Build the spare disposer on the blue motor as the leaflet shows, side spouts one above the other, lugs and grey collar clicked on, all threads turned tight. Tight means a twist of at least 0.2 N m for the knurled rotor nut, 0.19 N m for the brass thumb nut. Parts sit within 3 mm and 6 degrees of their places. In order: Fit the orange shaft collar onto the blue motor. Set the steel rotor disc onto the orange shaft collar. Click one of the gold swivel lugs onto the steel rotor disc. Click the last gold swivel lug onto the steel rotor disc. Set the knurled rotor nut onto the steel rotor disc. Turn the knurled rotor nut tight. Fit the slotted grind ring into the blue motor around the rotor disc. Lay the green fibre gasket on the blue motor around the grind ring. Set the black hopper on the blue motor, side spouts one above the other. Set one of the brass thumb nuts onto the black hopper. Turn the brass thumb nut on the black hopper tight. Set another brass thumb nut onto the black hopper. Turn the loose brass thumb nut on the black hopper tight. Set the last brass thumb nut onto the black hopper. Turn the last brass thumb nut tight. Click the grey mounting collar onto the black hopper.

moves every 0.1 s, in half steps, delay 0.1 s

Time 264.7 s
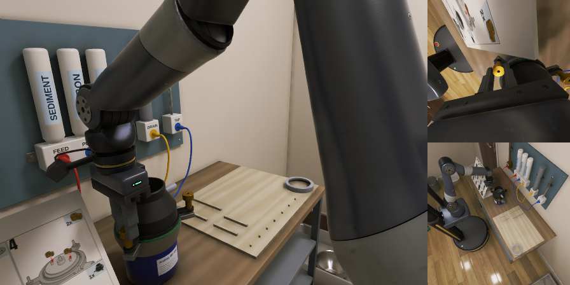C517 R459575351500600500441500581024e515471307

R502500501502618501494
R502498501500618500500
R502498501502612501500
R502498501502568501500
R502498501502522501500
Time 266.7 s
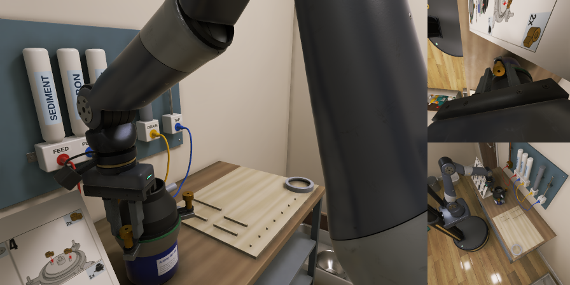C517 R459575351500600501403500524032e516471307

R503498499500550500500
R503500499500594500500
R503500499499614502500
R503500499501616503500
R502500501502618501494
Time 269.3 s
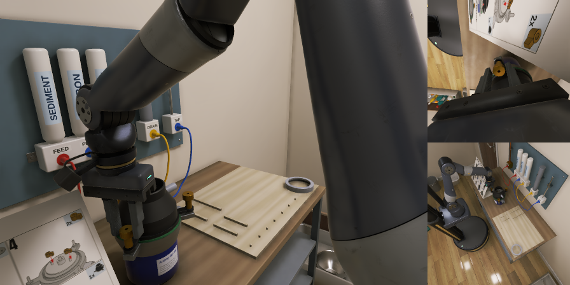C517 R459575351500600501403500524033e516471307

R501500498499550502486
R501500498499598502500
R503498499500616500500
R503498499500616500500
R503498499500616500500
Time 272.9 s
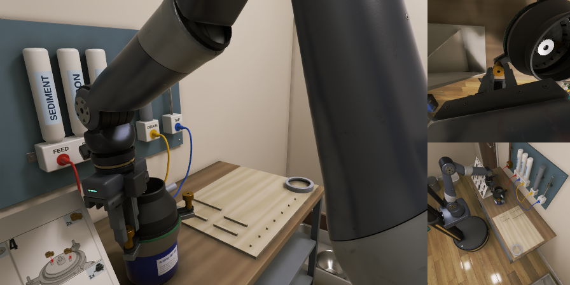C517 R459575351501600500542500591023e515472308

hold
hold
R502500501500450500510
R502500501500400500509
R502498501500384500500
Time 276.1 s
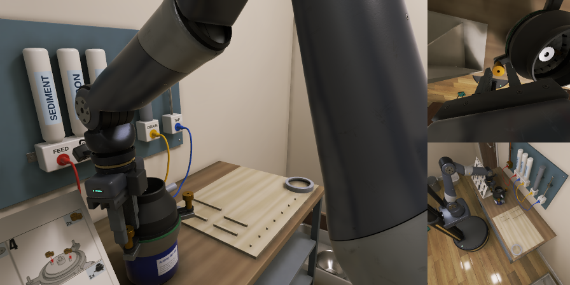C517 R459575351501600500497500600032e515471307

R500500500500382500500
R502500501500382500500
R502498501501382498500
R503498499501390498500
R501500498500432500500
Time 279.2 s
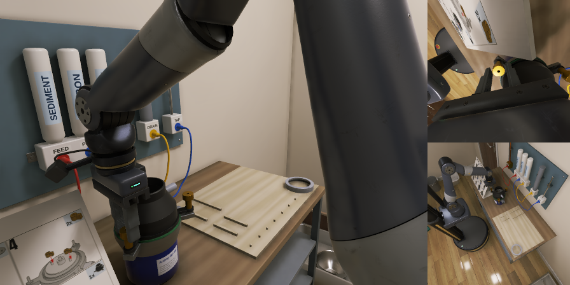C517 R459575351500600501414500551032e515471307

R503500499500434500500
R502498501500476500500
hold
hold
R501500498500552500486
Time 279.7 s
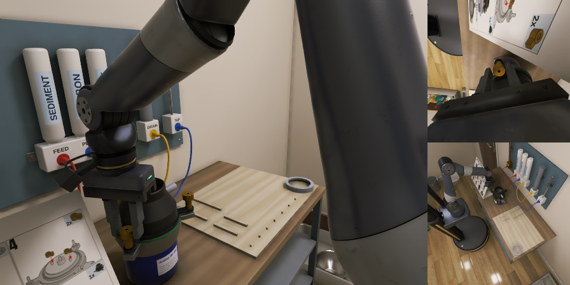C517 R459575351500600501403499523032e516471307

R501500498500600500500
R500500500500616500500
R504500500500618500500
R503500499500618500500
R503500499502618501493
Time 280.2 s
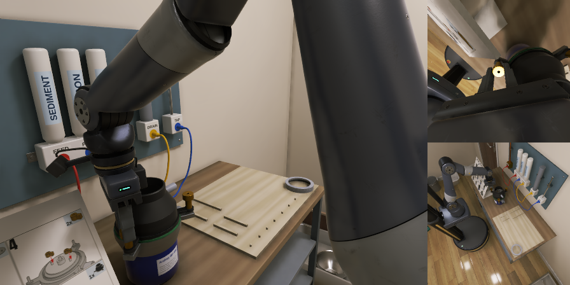C517 R459575351501600500470500595024e515472307

R503500499502618501504
R503500499502610501500
R503500499502568501500
R503500499500524500500
R503500499500504500500
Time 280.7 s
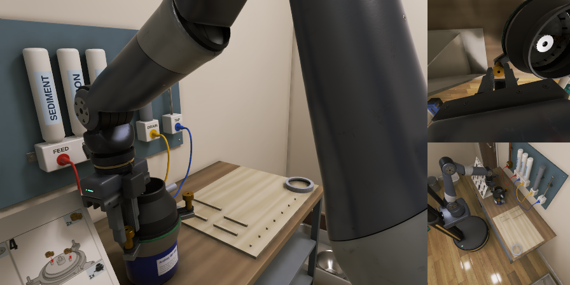C517 R459576351501600500543500590024e515472308

hold
hold
hold
R504500500500450500510
R504500500500400500508
R502498501500384500500
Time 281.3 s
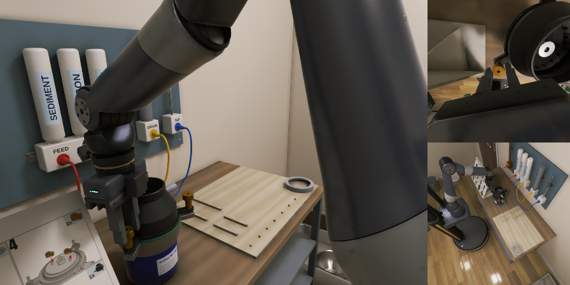C517 R459576351501600500508500600032e515472308

R500498500500384500500
R500498500500382500500
R500498500500380500500
R502500501500384500500
R502500501500392500500
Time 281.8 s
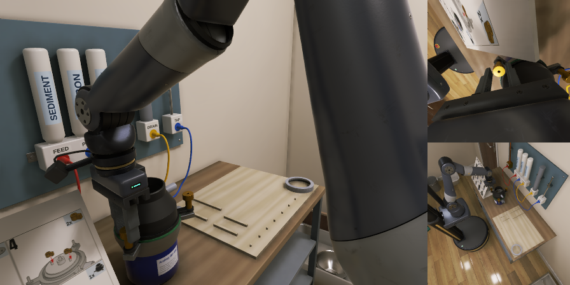C517 R459576351500600501414499551032e516471307

R502498501500432500500
R500498500500476500500
hold
hold
R502500501500550500486
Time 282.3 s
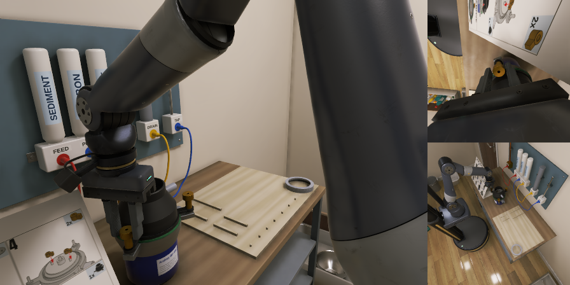C517 R459576351500600501403499523032e516471307

R503500499500600500500
R503498499500616500500
R503498499500618500500
R503498499500616500500
R503498499502618501493
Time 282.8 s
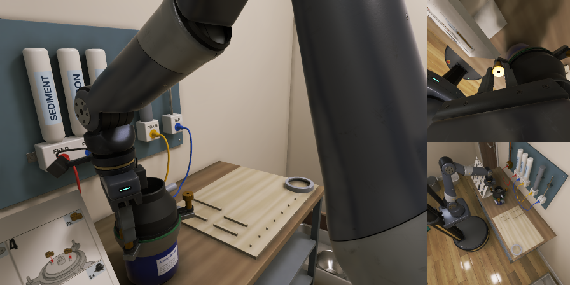C517 R459576351501600501470500595024e515472308

R503498499502618501504
R503498499502610501500
R502498501502568501500
R502498501502524501500
hold
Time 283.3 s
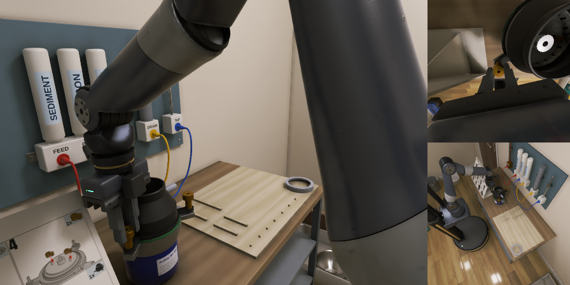C517 R459576351502600499543500590024e515472308

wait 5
R504498502
hold
hold
R504498502500450500510
R504498502501402498508
R502498501501384498500
R500498500500382500500
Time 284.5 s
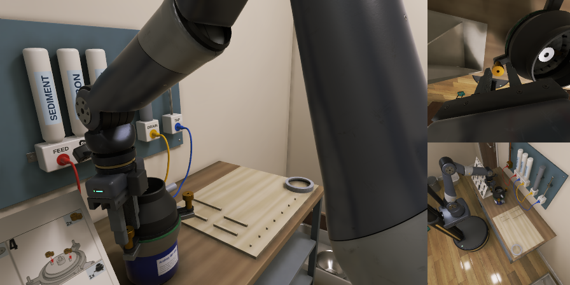C517 R459576351502600501498499600032e515472308

R500498500500384500500
R503500499500384500500
R501500498498382499500
R500498500498390499500
R502498501500432500500
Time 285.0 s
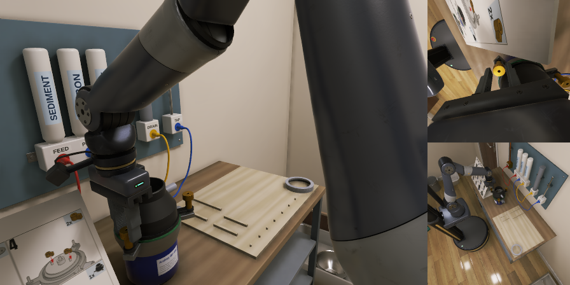C517 R459575351500600501410500543032e515471307

R502500501500476500500
hold
hold
R503498499500550500486
R503498499500598500500
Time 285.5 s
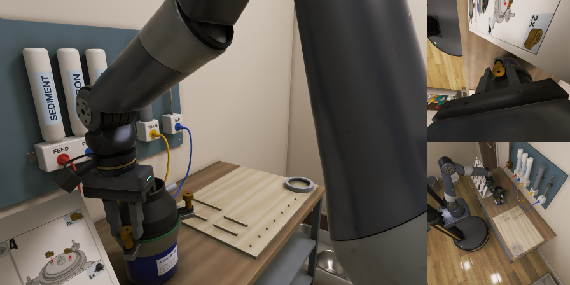C517 R459576351500600501404500528032e515471307

R503500499502616501500
R503500499502616501500
R503500499500618500500
R503500499499612502493
R503500499501584503504
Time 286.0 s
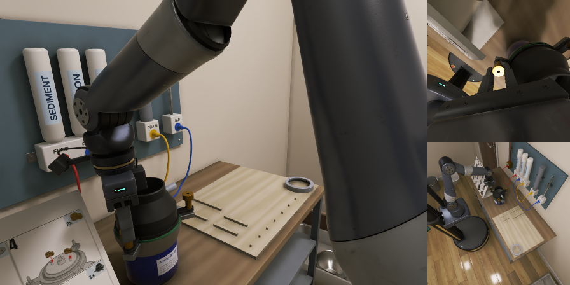C517 R459575351502600501470500596024e515472307

R502500501502556501500
R502500501500542500500
R502500501500538500500
R502500501500538500500
R502500501502536501500
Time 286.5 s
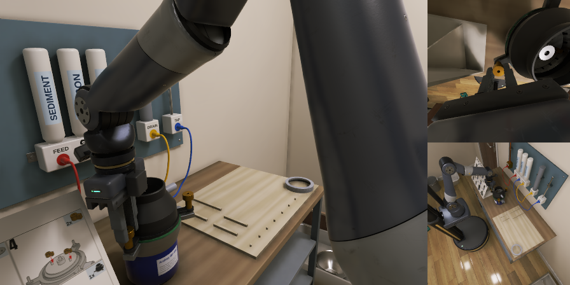C517 R459576351501600500530500595024e515472308

R502500501502522501500
hold
hold
R502500501501450498510
R502500501501402498508
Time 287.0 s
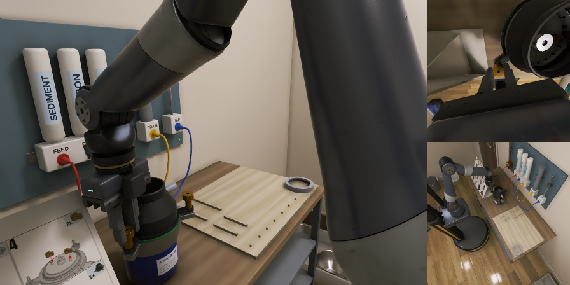C517 R459576351501600500539500592025e515472308

R502498501500384500500
R502498501500382500500
R502498501500382500500
R501500498498382499500
R501500498499382497500
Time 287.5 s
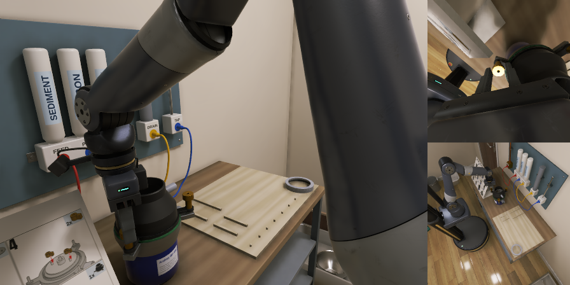C517 R459576351501600501436499577032e515471307

R502498501501392498500
R502498501500434500500
R502500501499476502500
hold
hold
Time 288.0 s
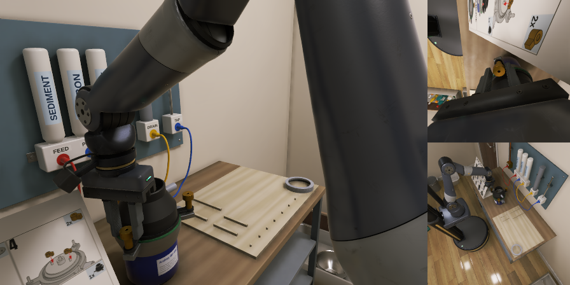C517 R459576351500600502403499523032e516471307

R501498498500550500487
R501498498500600500500
R500498500500616500500
R503498499500616500500
R503498499502618501500
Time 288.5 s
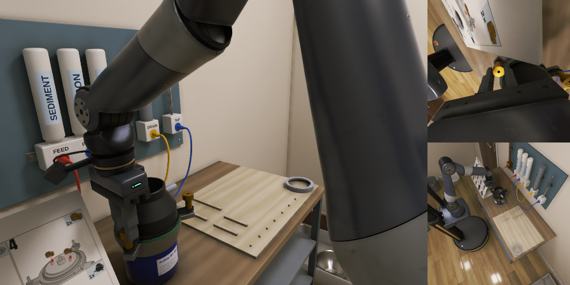C517 R459576351501600501440500580024e515472307

R503498499502618501494
R503498499502616501500
R503498499501610503500
R503498499501568503500
R503498499500524500500
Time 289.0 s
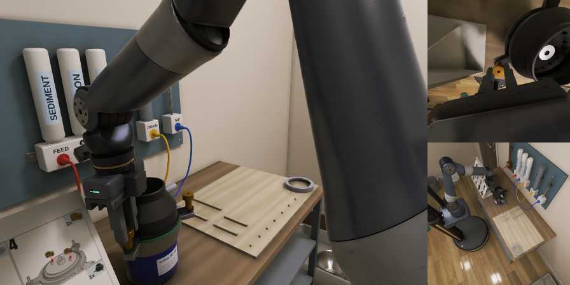C517 R459576351501600500539500592024e515472308

hold
hold
R503498499500450500510
R502498501500400500508
R502498501501382498500
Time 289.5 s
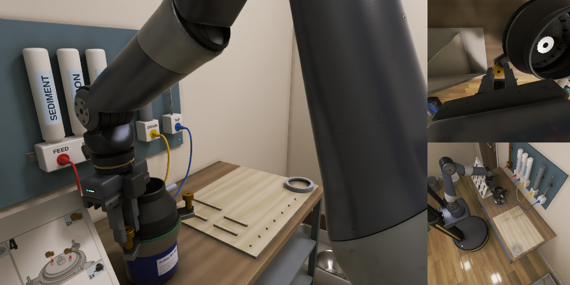C517 R459576351501600500530500595025e515472308

R500500500501382498500
R500500500498384499500
R500498500498382499500
R502498501498382499500
R503500499500390500500
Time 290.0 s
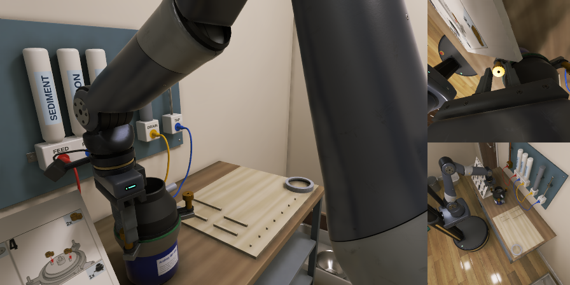C517 R459575351501600501421500561031e515472307

R503500499500430500500
hold
hold
R500498500500500500500
R502498501500508500487
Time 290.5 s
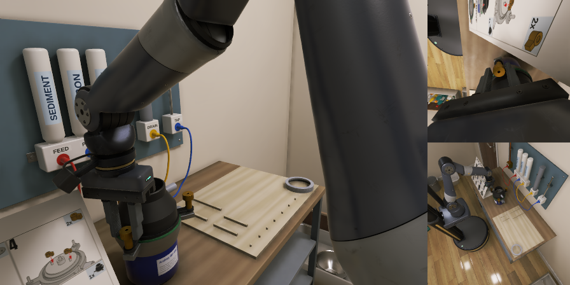C517 R459576351500600502403500523031e515471307

R502500501500550500500
R502500501500594500500
R502500501502612501500
R502500501501616503500
R501500498501616503494
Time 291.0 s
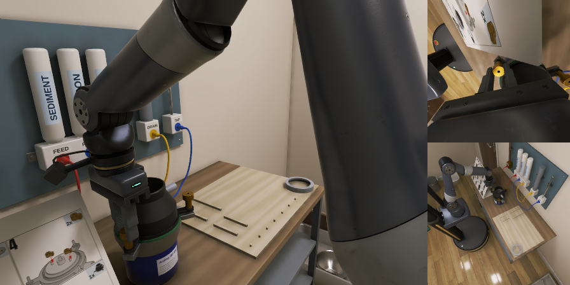C517 R459576351502600501440500580023e515472307

R501500498500618500500
R501500498502618501500
R500500500502610501500
R500500500502566501500
R500500500502524501500
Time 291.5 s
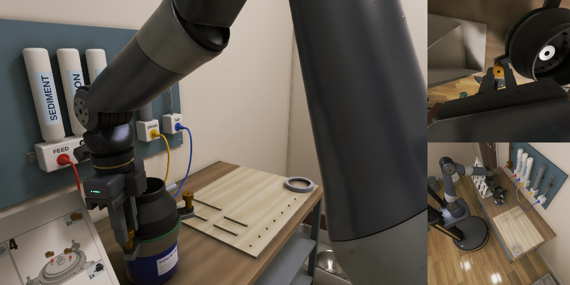C517 R459576351502600499538500592023e514472308

hold
hold
R502500501500450500510
R502500501500400500500
R502500501500384500500
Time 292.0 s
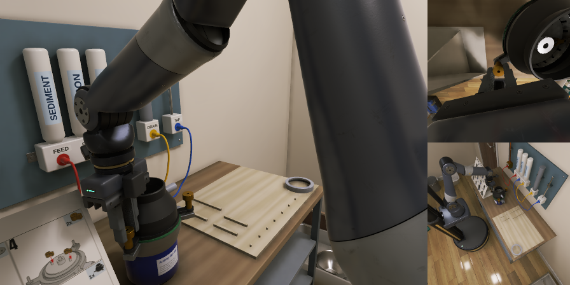C517 R459576351502600500519500598023e515472308

R500500500500382500500
R500500500500382500500
R502498501500384500500
R502498501500384500500
R502498501500392500500
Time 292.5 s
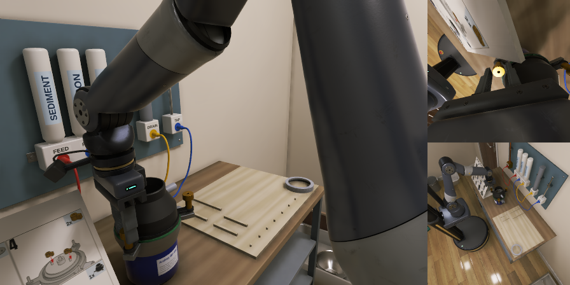C517 R459576351501600502420500560033e515471307

R500500500500432500500
hold
R503500499500496500500
R503498499
hold
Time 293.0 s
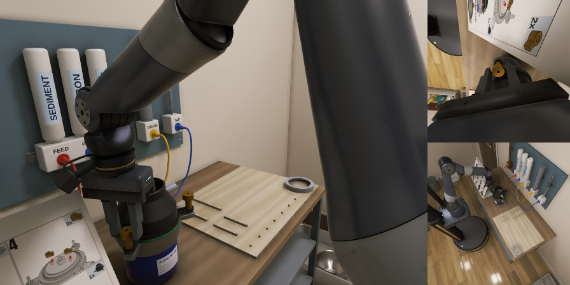C517 R459576351500600502403499523033e515471307

R502498501500510500486
R502500501500550500500
R502500501500594500500
R503500499500612500500
R503500499500618500500
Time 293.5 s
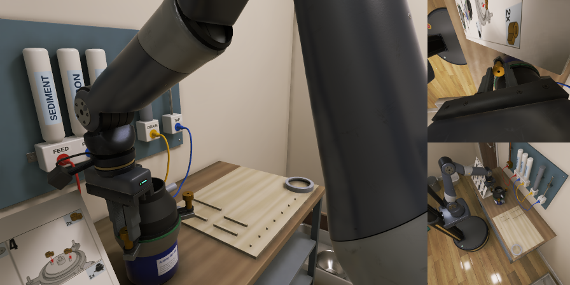C517 R459576351501600502424500565024e515472307

R501500498502618501493
R500500500502618501504
R500500500501618503500
R500500500501610503500
R502500501502568501500
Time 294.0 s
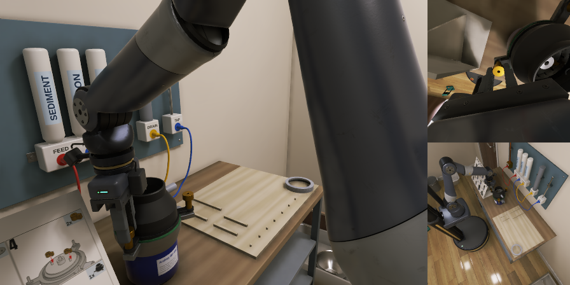C517 R459576351502600500524500597024e514472308

R502500501502524501500
hold
hold
hold
hold
R502500501500450500510
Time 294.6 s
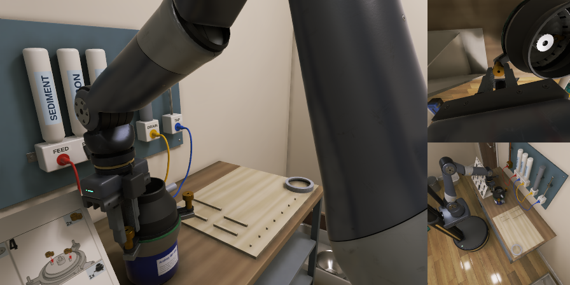C517 R459576351502600499543500590024e515472308

R502500501500400500508
R500500500501384498500
R500498500501384498500
R500498500500382500500
R502498501500382500500
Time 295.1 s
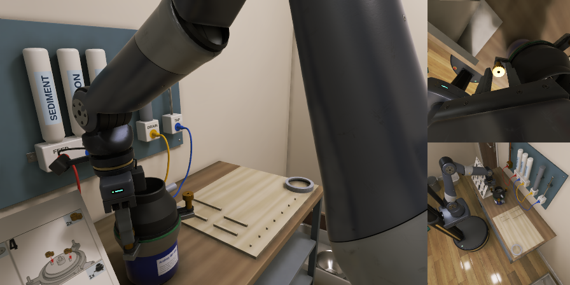C517 R459576351502600502444500583032e515472307

R502498501500384500500
R502500501498392499500
R501500498498432499500
R501500498500476500500
R502498501
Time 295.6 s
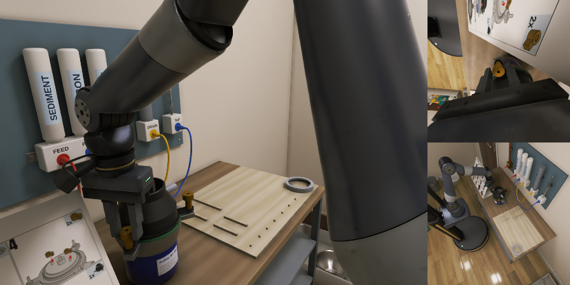C517 R459576351500600502403500523032e515471307

R502498501
R502498501500510500486
R503500499500550500500
R502500501500594500500
R502500501500612500500
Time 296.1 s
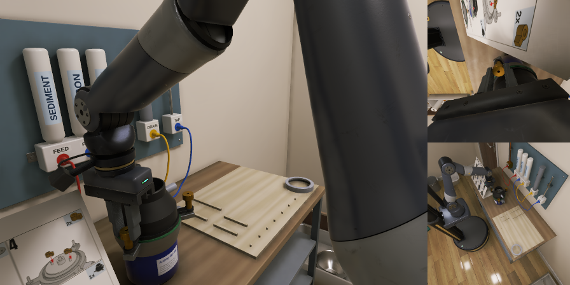C517 R459576351501600502418500557024e515472307

R503500499501616503500
R503500499501616503493
R502500501500618500504
R502500501500618500500
R502500501502608501500
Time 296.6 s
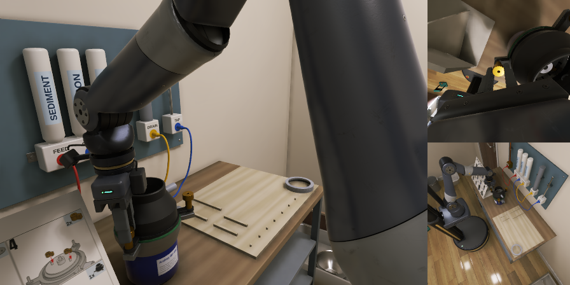C517 R459576351502600500514500599024e514472308

R502500501502566501500
R502500501502524501500
R502500501500500500500
hold
R502500501500496500500
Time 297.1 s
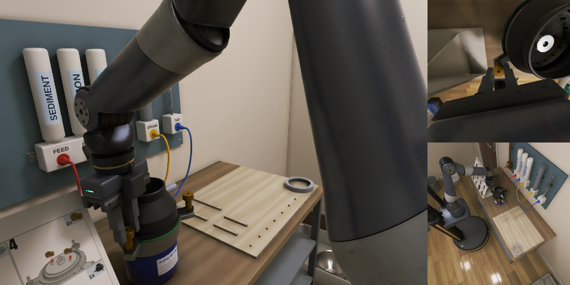C517 R459576351502600499541500591024e514472308

hold
hold
R502500501500450500510
R502500501500402500508
R502500501500386500500
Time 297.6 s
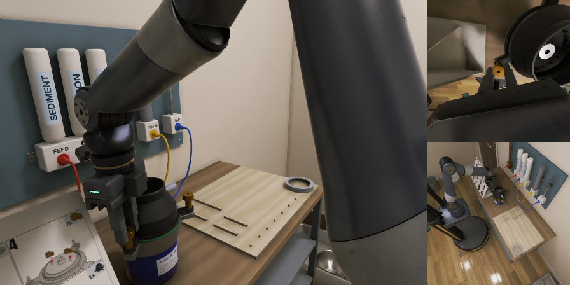C517 R459576351502600500505500600032e515472308

R500498500500394500500
R500498500500434500500
R503500499500476500500
R503500499
hold
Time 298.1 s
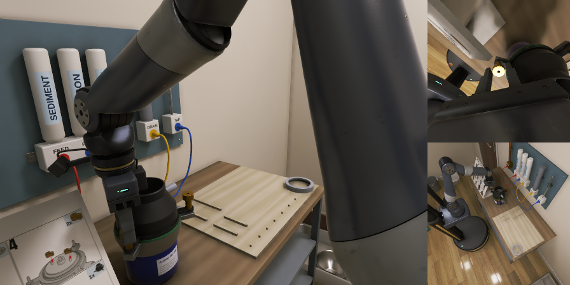C517 R459576351501600501455499589032e515472307

hold
hold
R500498500500500500468
hold
R502500501
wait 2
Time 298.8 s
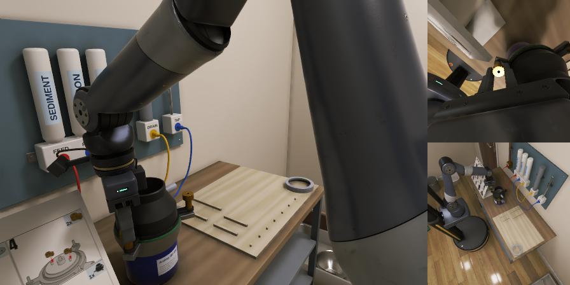C517 R459576351501600501455500590024e515472307

hold
R502500501500510500500
R502500501500518500500
R502500501500514500500
hold
hold
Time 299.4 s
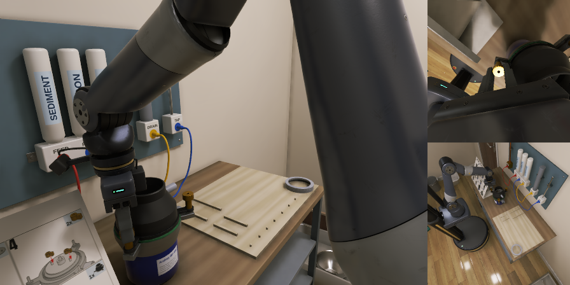C517 R459576351502600501464500593023e515472308

R502500501500518500500
R502500501500532500500
R502500501500522500500
R502500501500508500500
hold
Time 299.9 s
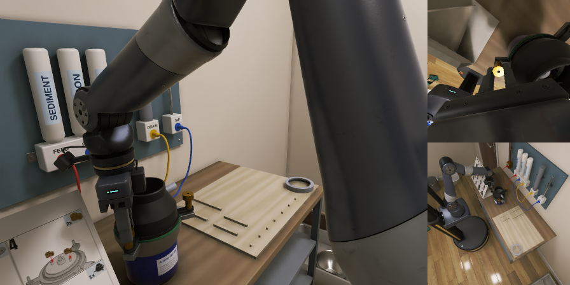C517 R459576351502600500478500598022e514472308

hold
R502500501500518500500
R502500501500532500500
R502500501500522500500
hold
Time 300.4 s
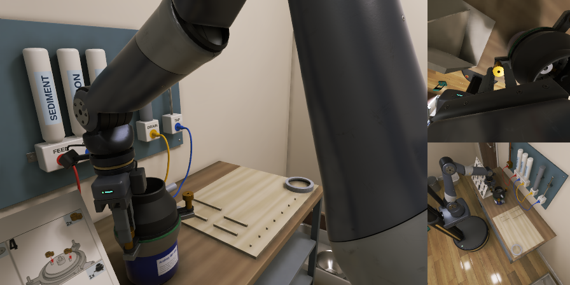C517 R459576351502600500493500600022e514472308

hold
R503500499502518501500
R503500499502534501500
R503500499500524500500
R502500501500510500500
